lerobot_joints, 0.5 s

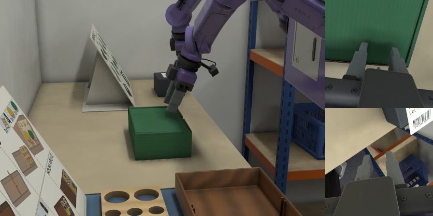R joints 141 -12 -38 113 24 -48 -13, 394 -488 143, -18 -35 -92, -12 -92 37, 27. L joints 125 -7 55 95 -64 -52 118, 474 -114 108, 35 -15 -92, 12 -97 20, 40. Torso joints 736. Base. Camera 546 1137 484, -4 -95 -30, -100 4 0
{"right_j1.pos": 141.3, "right_j2.pos": -12.0, "right_j3.pos": -37.5, "right_j4.pos": 112.6, "right_j5.pos": 24.2, "right_j6.pos": -47.7, "right_j7.pos": -13.2, "right_grip.pos": 28, "left_j1.pos": 124.8, "left_j2.pos": -6.7, "left_j3.pos": 54.5, "left_j4.pos": 95.0, "left_j5.pos": -63.5, "left_j6.pos": -51.5, "left_j7.pos": 117.6, "left_grip.pos": 43, "t1.pos": 735.6, "forward.pos": 0.0, "left.pos": 0.0, "turn_left.pos": 0.0}

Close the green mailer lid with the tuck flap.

{"right_j1.pos": 151.3, "right_j2.pos": 9.3, "right_j3.pos": -50.0, "right_j4.pos": 135.9, "right_j5.pos": -27.8, "right_j6.pos": 40.8, "right_j7.pos": -65.3, "right_grip.pos": 28, "left_j1.pos": 117.7, "left_j2.pos": -4.6, "left_j3.pos": 58.5, "left_j4.pos": 91.6, "left_j5.pos": -40.1, "left_j6.pos": -69.6, "left_j7.pos": 104.5, "left_grip.pos": 81, "t1.pos": 735.2, "forward.pos": 0.1, "left.pos": 0.0, "turn_left.pos": 0.0}
